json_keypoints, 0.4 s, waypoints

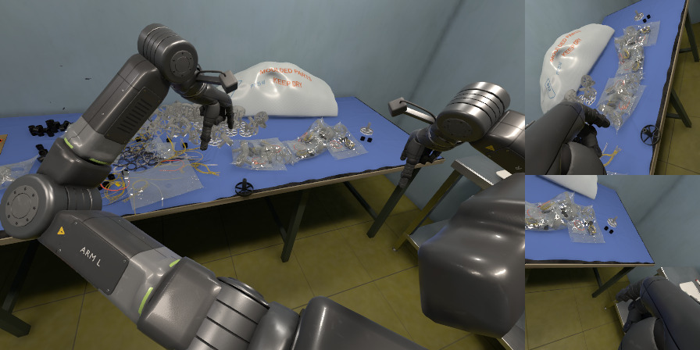R 551 27 297, 0 0 -100, 100 0 0, 72, tips 15 -12 123, 15 106 124, 6 43 74, -10 40 67, -22 39 60. L 394 460 324, 0 -1 -100, -100 0 0, 69, tips 15 11 123, 15 -103 124, 6 -43 74, -10 -40 67, -22 -39 60. Camera -17 167 633, 70 28 -65, 44 -89 9
{"right": {"points": [551.5, 27.1, 417.3, 505.3, 26.8, 297.4, 597.0, 26.9, 297.1], "thumb": [15.1, -12.3, 123.0], "index": [15.3, 105.5, 123.8], "middle": [6.0, 43.3, 74.0], "ring": [-9.7, 39.8, 66.7], "little": [-21.6, 39.2, 59.7]}, "left": {"points": [393.7, 460.9, 444.4, 349.0, 460.0, 324.4, 438.3, 460.4, 324.4], "thumb": [15.2, 11.0, 123.4], "index": [15.4, -103.1, 124.5], "middle": [5.9, -43.4, 74.3], "ring": [-9.8, -39.9, 66.7], "little": [-21.5, -38.9, 60.4]}}

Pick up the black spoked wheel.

{"right": {"points": [551.6, 27.2, 417.4, 505.7, 27.0, 297.5, 597.2, 27.0, 297.3], "thumb": [14.9, -12.0, 123.1], "index": [15.6, 105.6, 124.2], "middle": [6.0, 43.3, 73.9], "ring": [-9.8, 39.8, 66.5], "little": [-21.5, 39.3, 59.6]}, "left": {"points": [412.2, 497.9, 390.9, 391.6, 469.5, 272.2, 451.7, 479.0, 275.1], "thumb": [15.4, -9.1, 124.7], "index": [15.4, -82.5, 125.7], "middle": [5.7, -43.5, 73.9], "ring": [-9.8, -40.0, 65.9], "little": [-21.5, -39.3, 59.6]}}
